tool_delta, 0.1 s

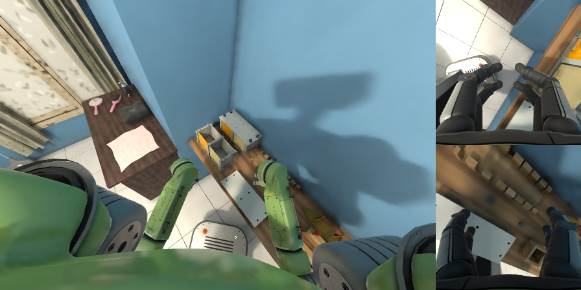R 252 685 230, 30 94 19, 92 -23 -31, 126, tips 18 -74 147, 18 74 147, -18 74 147, -18 -74 147. L -137 714 260, -9 97 24, 43 -18 89, 20, tips 19 18 147, 18 -18 147, -18 -18 147, -18 18 146. Base. Camera 1651, 0 84 55, 100 0 0

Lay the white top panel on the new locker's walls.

R489484505506497484500i500500500m500500500r500500500 L500500500500500500501i500499499m500500500r500500500 B500500500
